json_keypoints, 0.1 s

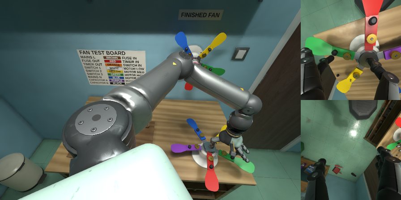R 523 -271 458, 0 0 -100, 0 100 0, 126, tips 0 -75 145, 23 74 147, 0 74 147, -23 74 147. L 566 201 149, 6 -6 -100, -64 77 -8, 87, tips 0 53 145, 23 -98 133, 0 -51 147, -23 -102 130. Base. Head 64 42. Camera 94 74 787, 32 66 -67, 90 -44 0
{"right": {"points": [523.5, -271.4, 578.2, 523.2, -344.5, 458.2, 523.2, -198.4, 458.2], "thumb": [0.0, -75.3, 145.1], "index": [23.0, 73.6, 146.7], "middle": [0.0, 73.6, 146.7], "ring": [-23.0, 73.6, 146.7]}, "left": {"points": [559.3, 208.5, 268.6, 532.1, 242.1, 144.6, 600.0, 160.3, 153.4], "thumb": [0.0, 53.3, 145.1], "index": [23.0, -98.0, 133.2], "middle": [0.0, -51.1, 147.0], "ring": [-23.0, -101.9, 129.9]}, "base": [0.0, 0.0, 0.000], "head": [1.114, 0.739]}

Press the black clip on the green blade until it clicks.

{"right": {"points": [523.0, -271.2, 578.5, 522.7, -344.3, 458.6, 522.7, -198.2, 458.4]}, "left": {"points": [560.0, 208.4, 258.7, 533.3, 242.0, 134.5, 601.2, 159.7, 143.8], "thumb": [0.0, 53.4, 145.0], "index": [23.0, -102.2, 128.6], "middle": [0.0, -51.5, 147.0], "ring": [-23.0, -103.4, 129.3]}, "base": [-0.1, 0.0, 0.000]}
